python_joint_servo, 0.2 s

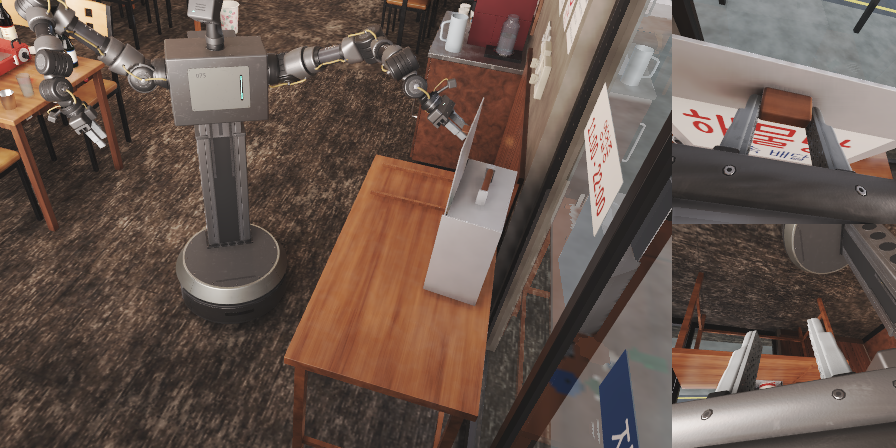R joints 10 134 -21 132 -31 45 -128, 301 -409 390, 0 44 -90, -100 1 1, 46. L joints -47 135 43 58 -62 -18 -33, 673 705 548, 51 69 -51, 80 -60 0, 44. Torso joints 772. Base. Camera 1962 -105 1411, -72 23 -66, 25 97 7
right.servo_j([0.166, 2.332, -0.375, 2.299, -0.542, 0.784, -2.236])
right.gripper.move(0.046)
left.servo_j([-0.815, 2.365, 0.751, 1.016, -1.090, -0.320, -0.576])
left.gripper.move(0.044)
torso.move(0.772)
base.move(0.000, 0.000, 0.000)

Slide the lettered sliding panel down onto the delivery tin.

right.servo_j([0.169, 2.331, -0.379, 2.298, -0.543, 0.785, -2.241])
left.servo_j([-0.856, 2.318, 0.733, 1.123, -1.050, -0.385, -0.502])
left.gripper.move(0.034)
base.move(0.000, 0.000, -0.001)
